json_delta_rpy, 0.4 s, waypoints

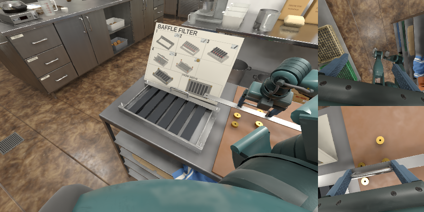R 235 -542 97, 17 -30 -94, -88 -48 0, 97. L 337 277 239, 0 1 -100, 0 -100 -1, 110. Base. Head -30 46. Camera 99 -41 492, 60 -35 -72, -50 -87 0

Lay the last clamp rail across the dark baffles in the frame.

{"right": {"position": {"x": 88.2, "y": 120.9, "z": -0.3}, "rotation": {"roll": 0.1, "pitch": -0.1, "yaw": -0.2}, "grip": 0.79}, "left": {"position": {"x": 0.0, "y": 0.3, "z": -0.2}}, "base": {"forward": 0.1, "left": 0.1, "turn_left": 0.0}}
